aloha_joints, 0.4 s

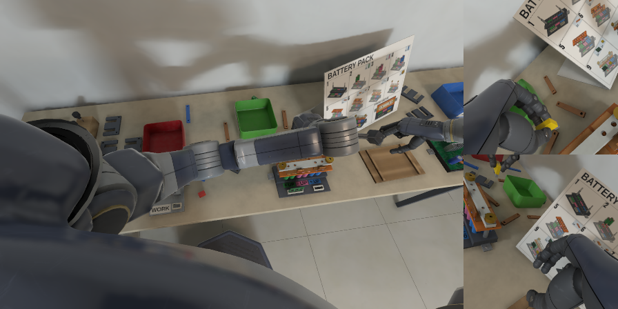R joints 40 72 -82 25 120 -82 -88, 590 -324 991, -9 15 -98, 38 92 11, 32, tips 15 23 124, 24 70 125, 6 70 125, -10 40 66, -22 40 59. L joints -16 43 -48 82 -7 -104 74, 486 -65 1027, 3 1 -100, -95 -32 -3, 4, tips 15 -36 124, 23 -55 125, 6 -55 125, -10 -43 56, -22 -42 51. Torso joints 717. Base. Head 22 62. Camera 94 22 1559, 43 18 -88, 37 -93 0
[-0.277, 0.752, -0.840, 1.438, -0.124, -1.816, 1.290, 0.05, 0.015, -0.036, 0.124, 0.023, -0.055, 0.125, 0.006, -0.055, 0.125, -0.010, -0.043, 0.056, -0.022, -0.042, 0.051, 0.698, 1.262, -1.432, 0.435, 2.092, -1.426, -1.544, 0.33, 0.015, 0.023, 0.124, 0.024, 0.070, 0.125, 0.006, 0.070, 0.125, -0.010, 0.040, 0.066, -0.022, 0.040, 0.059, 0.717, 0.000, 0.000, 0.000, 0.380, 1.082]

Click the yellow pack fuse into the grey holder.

[-0.610, 0.811, -0.841, 1.161, -0.189, -1.833, 1.599, 0.00, 0.016, -0.048, 0.120, 0.022, -0.049, 0.123, 0.006, -0.049, 0.122, -0.010, -0.043, 0.056, -0.021, -0.042, 0.051, 0.698, 1.262, -1.432, 0.434, 2.092, -1.425, -1.545, 0.33, 0.015, 0.023, 0.124, 0.024, 0.070, 0.125, 0.006, 0.070, 0.125, -0.010, 0.040, 0.066, -0.022, 0.040, 0.059, 0.718, 0.000, 0.000, 0.000, 0.381, 1.082]
